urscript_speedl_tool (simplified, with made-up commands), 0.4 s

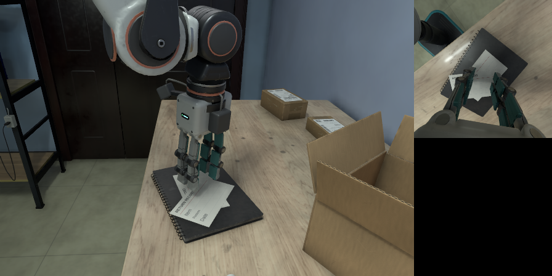R -8 302 459, -6 100 5, 70 0 71, 44. Camera 356, 1 45 89, 100 -2 0

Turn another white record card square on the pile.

speedl(in_tool([0.004, -0.002, 0.039, 0.00, 0.00, 0.00]), a=5)
rq_move(161)
